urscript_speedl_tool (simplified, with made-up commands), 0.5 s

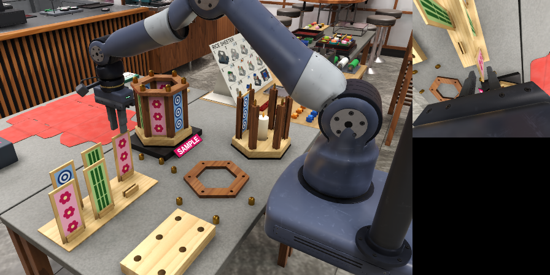R -258 443 846, 0 100 0, -84 0 55, 28. Base. Camera 628, 0 49 87, 100 1 0

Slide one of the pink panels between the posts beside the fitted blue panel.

speedl(in_tool([0.002, -0.001, 0.062, 0.00, 0.00, 0.00]), a=5)
rq_move(191)
set_base([0.000, 0.000, 0.000])
